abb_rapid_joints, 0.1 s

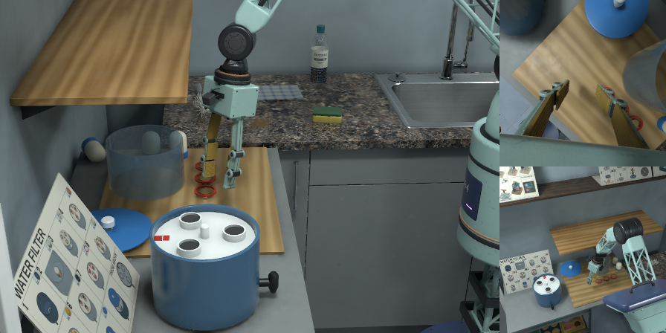R joints -4 40 107 15 25 -47, 822 87 100, 14 12 -98, 60 -80 -1, 73. Torso joints 216. Camera 837 1749 946, -5 -89 -45, -100 5 0
MoveAbsJ [-3.6,40.0,107.1,15.3,25.0,-46.8], vmax, fine, tool0;
g_MoveTo 72.7;
Set_torso [216.2];

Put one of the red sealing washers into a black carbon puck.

MoveAbsJ [0.2,41.4,105.7,17.3,24.8,-55.1], vmax, fine, tool0;
